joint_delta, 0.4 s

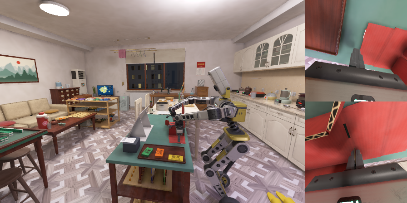R joints 90 12 -111 58 -66 88 36, 485 -98 797, -34 -4 -94, 10 -99 0, 2. L joints 103 57 -118 97 -85 72 45, 451 309 819, 0 0 -100, 12 -99 0, 0. Torso joints 329. Base. Camera 415 1352 1353, 24 -95 -18, -97 -24 -1

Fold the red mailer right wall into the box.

R476493491489491480493498 L475502494495485476496500 T498
